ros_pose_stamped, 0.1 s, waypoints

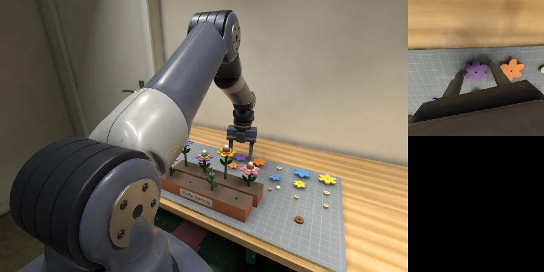R 660 47 27, 0 0 -100, 26 -97 -1, 65. Base. Camera -31 -192 421, 79 47 -39, 50 -86 -1
pose: {position: {x: 0.6603, y: 0.0471, z: 0.0268}, orientation: {x: -0.992, y: -0.129, z: 0.002, w: 0.002}}
gripper: {position: 0.0649}
base: {forward: 0.0000, left: 0.0000, turn_left: 0.000}

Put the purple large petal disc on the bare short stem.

pose: {position: {x: 0.6596, y: 0.0469, z: 0.0257}, orientation: {x: -0.992, y: -0.124, z: 0.002, w: 0.002}}
base: {forward: 0.0001, left: -0.0003, turn_left: 0.000}
